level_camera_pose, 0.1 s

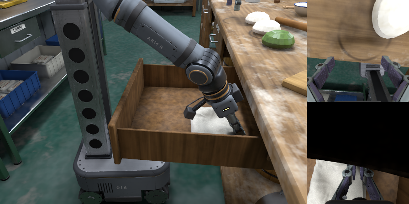R 221 414 498, 51 86 8, 5 6 -100, 7. L 355 225 1128, 0 100 0, 1 0 -100, 106. Camera 1079, -1 54 84, 100 3 0
R555604375551586508505506400007 L589556532500600500501500400106

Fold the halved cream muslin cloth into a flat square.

R554601374548588506501507400000
